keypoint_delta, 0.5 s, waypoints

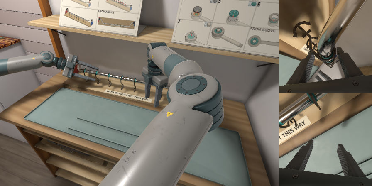R 80 500 566, 0 100 0, 55 0 -83, 64. L -254 487 777, 91 40 12, 21 -68 70, 60. Base. Camera 599, 2 63 78, 100 -3 0

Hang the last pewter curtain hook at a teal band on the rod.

R490490475500500500500500500 L480490490500500500500500500 B500499500
